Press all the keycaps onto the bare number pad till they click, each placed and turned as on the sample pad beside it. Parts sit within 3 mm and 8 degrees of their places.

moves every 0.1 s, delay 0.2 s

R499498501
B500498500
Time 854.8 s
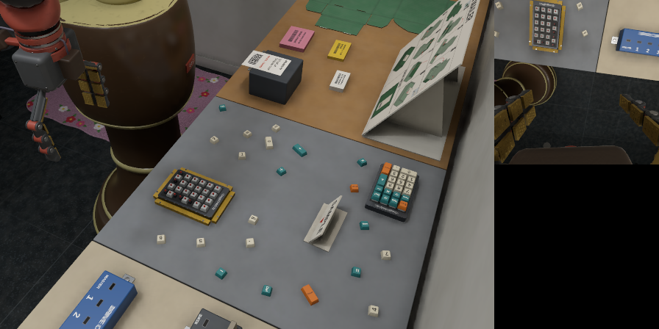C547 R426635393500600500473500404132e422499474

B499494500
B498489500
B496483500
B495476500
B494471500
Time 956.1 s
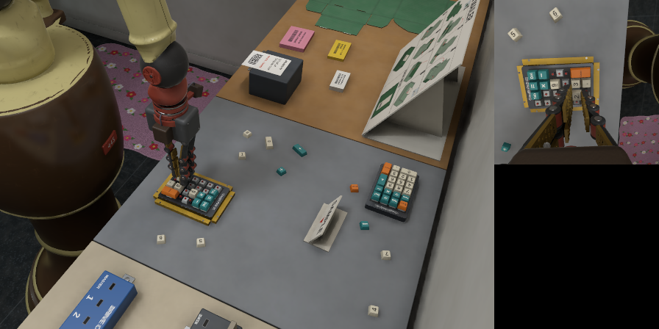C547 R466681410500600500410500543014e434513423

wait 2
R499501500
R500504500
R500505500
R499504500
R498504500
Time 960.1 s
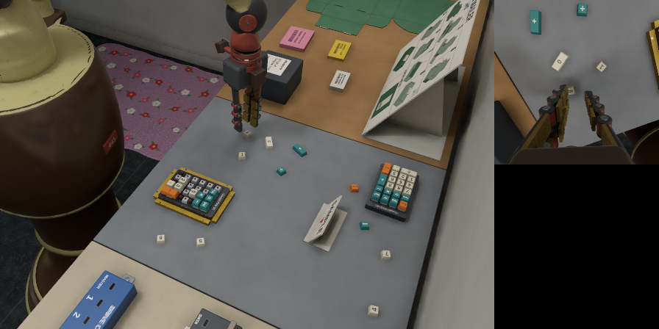C547 R501683453499600499433499426027e453522451

hold
hold
R500499500
hold
hold
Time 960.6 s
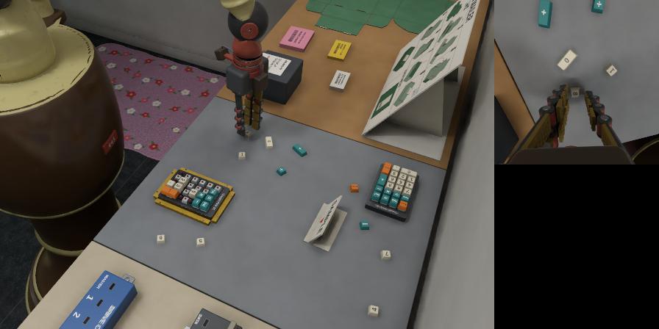C547 R501686453500600500435499424027e454523451

R499501500500501500500
R499504501
R500505501
R499505500
R498503499
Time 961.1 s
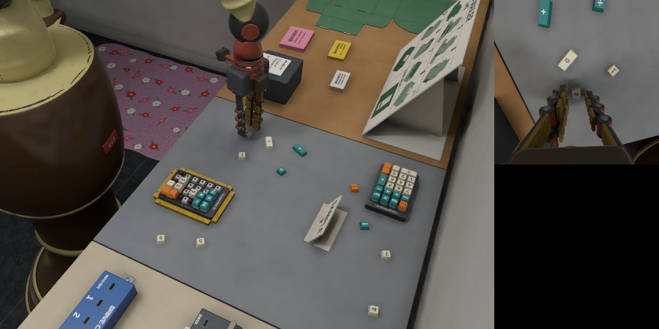C547 R502687454499600500434499425027e456525451

R498501499
hold
R499499499
R499499499500500499483
hold
R499498500
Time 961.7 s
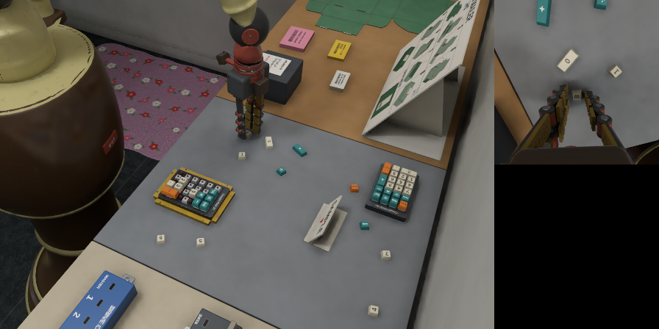C547 R502689454500600500434499425027e456526451

hold
hold
hold
hold
hold
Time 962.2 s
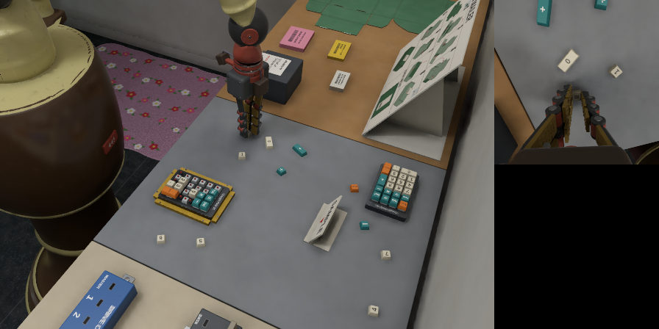C547 R502689454500600500434500425014e456526451

R499498499500500500496
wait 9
R498493499
R497485498500497500500
R493476490500485500500
R488471480500473500500
